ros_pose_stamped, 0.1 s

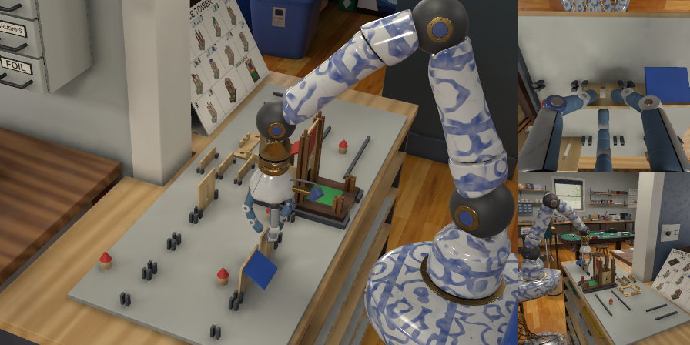R 440 67 92, 0 0 -100, 48 88 0, 25, tips 0 -21 146, 18 10 146, -18 10 147. Base. Camera 36 1105 991, 32 -76 -57, -91 -41 4
pose: {position: {x: 0.4395, y: 0.0673, z: 0.0925}, orientation: {x: -0.247, y: -0.969, z: -0.001, w: 0.002}}
gripper: {position: 0.0254}
thumb: {thumb_x: 0.0000, thumb_y: -0.0206, thumb_z: 0.1464}
index: {index_x: 0.0180, index_y: 0.0101, index_z: 0.1463}
middle: {middle_x: -0.0183, middle_y: 0.0102, middle_z: 0.1466}
base: {forward: 0.0000, left: 0.0000, turn_left: 0.000}

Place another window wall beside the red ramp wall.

pose: {position: {x: 0.4402, y: 0.0668, z: 0.0922}, orientation: {x: -0.247, y: -0.969, z: -0.002, w: 0.002}}
gripper: {position: 0.0163}
thumb: {thumb_x: 0.0000, thumb_y: -0.0157, thumb_z: 0.1464}
index: {index_x: 0.0140, index_y: 0.0081, index_z: 0.1463}
middle: {middle_x: -0.0143, middle_y: 0.0082, middle_z: 0.1466}
base: {forward: 0.0000, left: -0.0001, turn_left: 0.000}
